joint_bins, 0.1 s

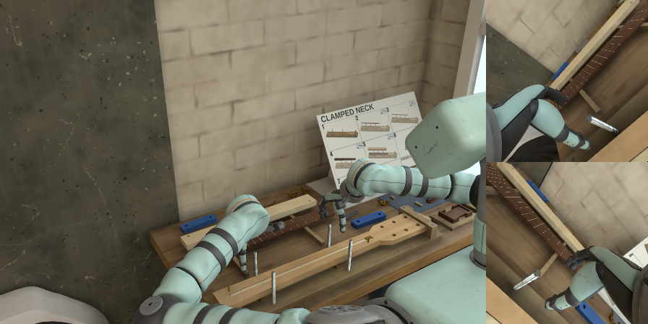R joints 64 50 -50 106 73 -99 92, 559 -151 76, -1 -1 -100, 100 1 -1, 67, tips 13 0 104, 17 79 105, 3 79 105. L joints 65 50 -52 106 74 -99 94, 557 148 78, -1 0 -100, -100 0 1, 74, tips 13 3 105, 18 -83 105, 4 -85 105. Torso joints 238. Base. Camera -228 528 775, 79 -42 -45, -48 -88 -4

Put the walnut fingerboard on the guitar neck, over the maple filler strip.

133 120 129 103 124 140 110 185 128 128 128 128 128 128 128 128 128 133 118 128 103 124 139 111 226 128 128 128 128 128 128 128 128 128 128 128 128 128
